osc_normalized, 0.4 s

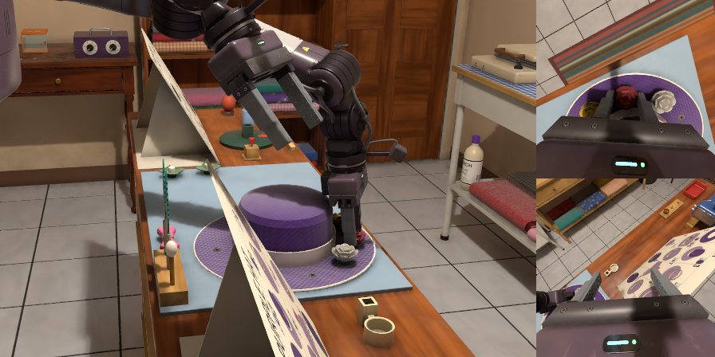R 544 -148 314, 58 -27 -77, -42 -91 0, 89. L 659 134 39, 14 -3 -99, -28 -96 -1, 41. Base. Camera 517 -929 546, -1 93 -36, 100 2 2

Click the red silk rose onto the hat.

[0.000, 0.000, 0.000, 0.000, 0.000, 0.000, -0.63, -0.001, 0.002, -0.017, -0.006, 0.010, -0.001, 0.06, 0.000, 0.000, 0.000]
